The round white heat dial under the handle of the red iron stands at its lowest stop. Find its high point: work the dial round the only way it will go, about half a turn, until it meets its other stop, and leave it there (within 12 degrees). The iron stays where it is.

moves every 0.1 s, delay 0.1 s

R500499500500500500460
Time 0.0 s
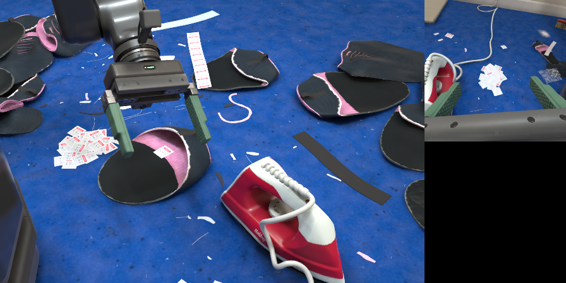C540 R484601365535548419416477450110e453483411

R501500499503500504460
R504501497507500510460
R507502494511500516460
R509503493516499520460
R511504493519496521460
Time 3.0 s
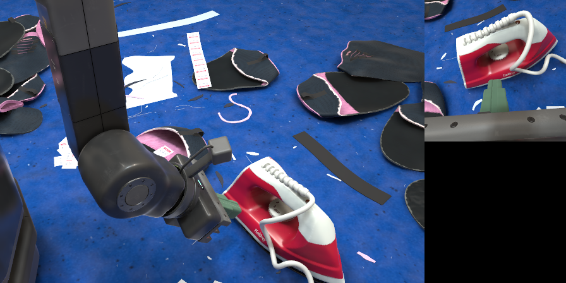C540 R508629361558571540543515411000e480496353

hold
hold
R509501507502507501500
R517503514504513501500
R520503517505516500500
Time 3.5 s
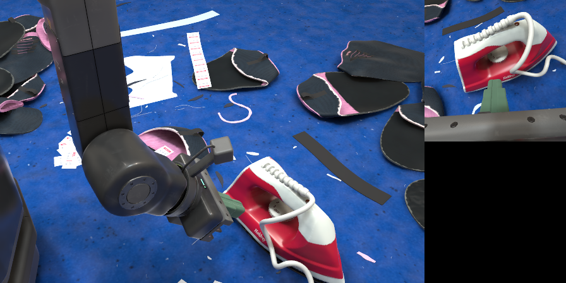C540 R512629364561570536535517408000e479498359

R520503515505515500500
R519506513503510500500
R518509510
R515509507
R510507504
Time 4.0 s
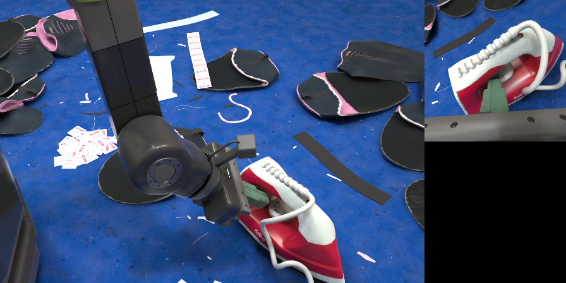C540 R522633370566568530521522405000e476502367

R503508502
R499508500
R499506496500504500500
R500505493500507501500
R500505493499509501500
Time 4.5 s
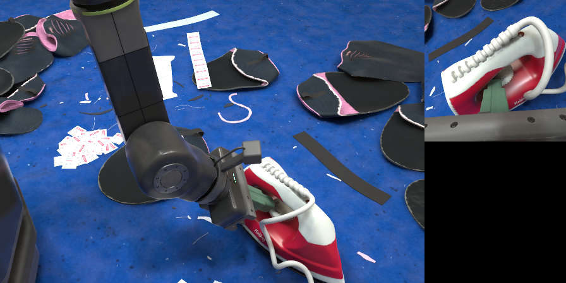C540 R523635369568568527516522404000e475505368

R501504492499509501500
R501505492500509501500
R501504492500509501500
R501504492500509501500
R501504492499509501500
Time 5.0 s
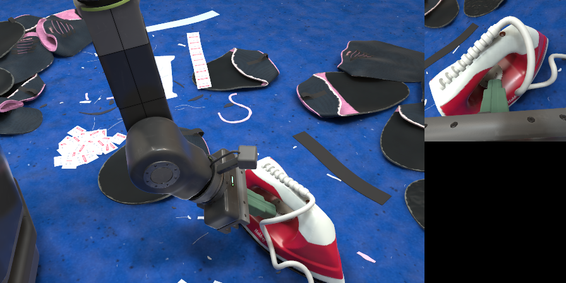C540 R523636366571568517502522402000e475505371

R501504492499510501500
R501503493499509501500
R500499495500504501500
R497496499500497501500
R496493506499489501500
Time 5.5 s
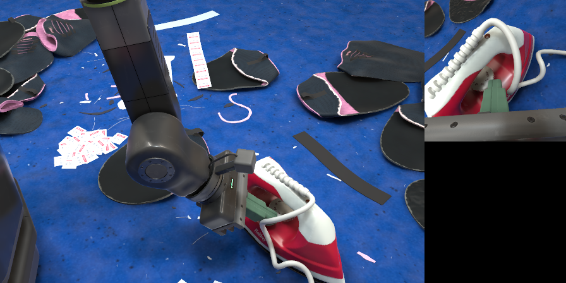C540 R523636363572569510492522403000e474504372

R496492514500484500500
R497495516500482500500
R498498514500482500500
R499499508500488500500
hold
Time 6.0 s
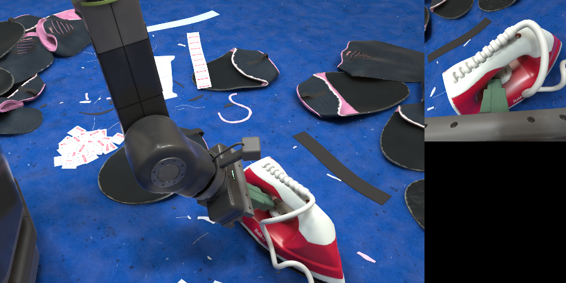C540 R522634370567569528519521404000e476503369

hold
hold
R502499502501500499500
R503500503
R502504501
R500507499
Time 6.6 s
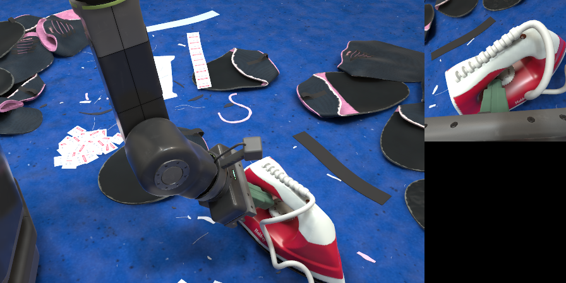C540 R522634370566568530520522405000e476504368

R500506496500504500500
R500504494500507500500
R500504493500509500500
R501505492500509501500
R501504492499509501500
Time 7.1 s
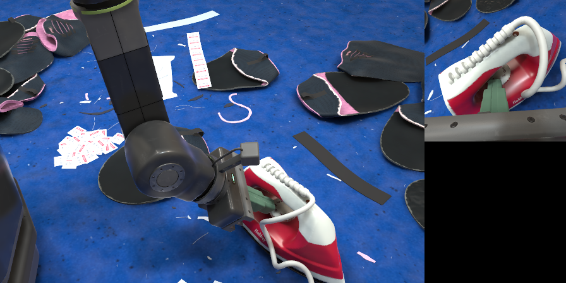C540 R523636368570567524511522403000e475505370

R501504492499510501500
R501503493500510501500
R501503493500509501500
R502502492500509501500
R502502492500509501500
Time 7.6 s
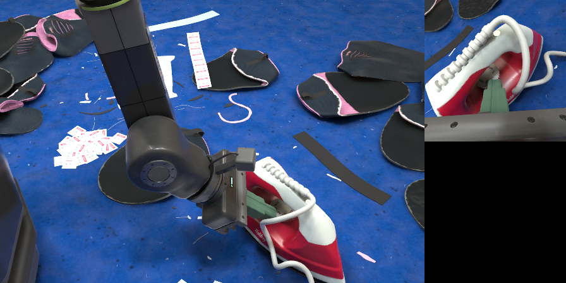C540 R523636364572568512495522403000e474505373

R500499495499504500500
R498494500499497500500
R496492507500490500500
R496493514500484500500
R497495516500481500500
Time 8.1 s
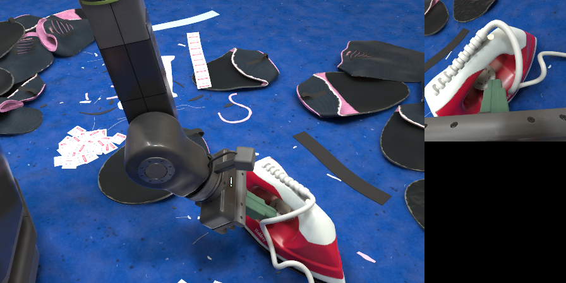C540 R523635364572568513496522403000e475504372

R499497514500482500500
R501500510500488500500
R502501505
R501504502
R499507500
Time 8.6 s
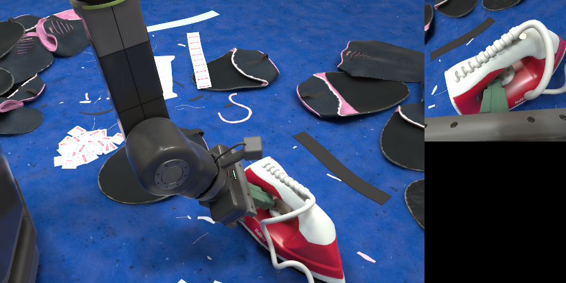C540 R522634370567569529520521404000e476503368

R499506497501503500500
R499504494500506500500
R500504493500508500500
R501504493500508501500
R501504492500508501500
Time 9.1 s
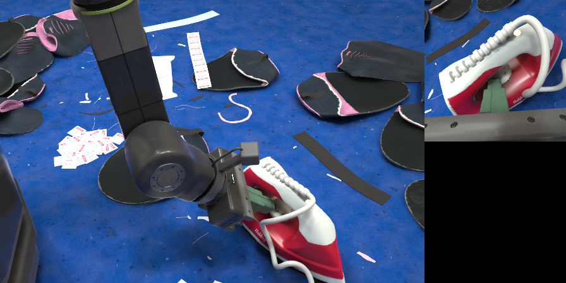C540 R523636369569567525514522403000e475506369

R501504492500509501500
R501503493500509501500
R501503493499508501500
R501503493499508501500
R501503493500509501500
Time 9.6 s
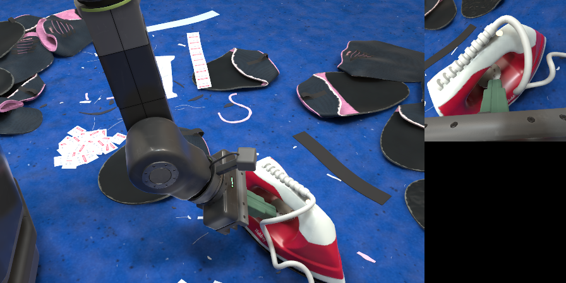C540 R523636365572568515500522403000e475505372

R500502494500508501500
R498500495499506501500
R496495497499504500500
R493488501500501500500
R488483504500497500500
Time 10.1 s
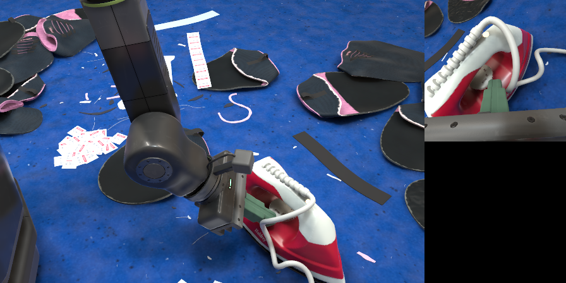C540 R522636363573568507488522403000e474504374

R482478505500495500500
R475472507
R472468507
R481478505
hold
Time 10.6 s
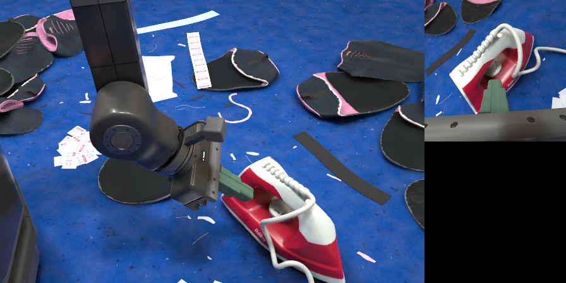C540 R510622366572568510493522403000e473491380

hold
hold
R492490498500499500540
R483480497500499500540
R479474497500500500540
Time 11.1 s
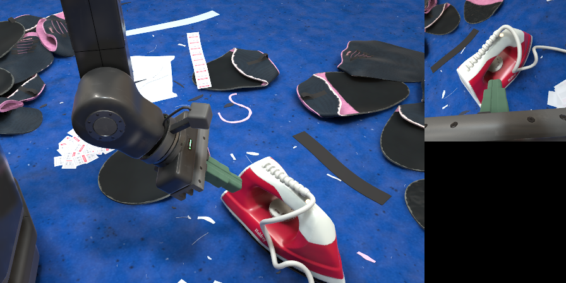C540 R508619366572569511494522403000e473489380

R479475497499500500540
R482479497499500500540
R487484498500500500540
R493491499500500500540
R498497500500500499522
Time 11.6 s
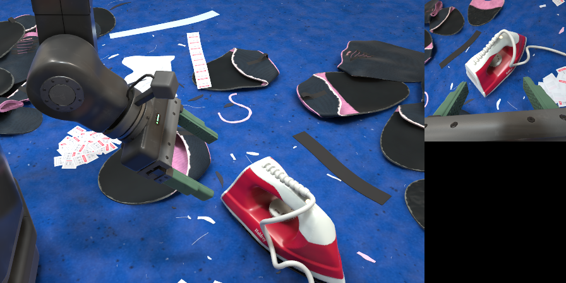C540 R498608364572569510494521402107e471479382

hold
R500500500500500500500
hold
hold
hold
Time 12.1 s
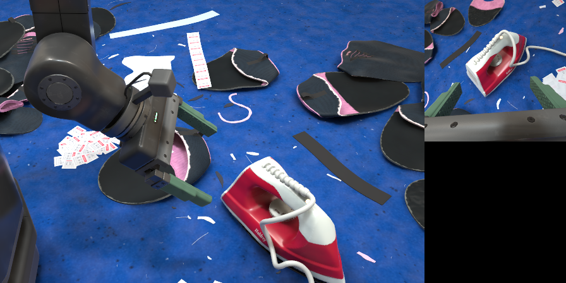C540 R498608364572569510494521402109e471479382

hold
hold
hold
hold
hold
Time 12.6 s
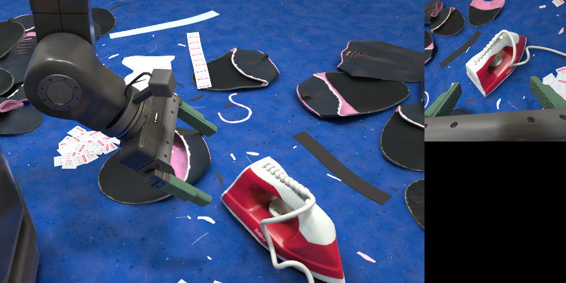C540 R498608364572569510494521402109e471479382

hold
hold
hold
hold
hold
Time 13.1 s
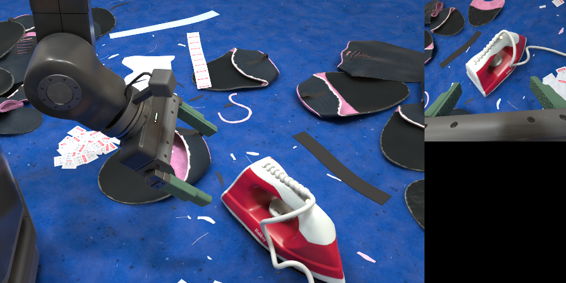C540 R498608364572569510494521402109e471479382

done
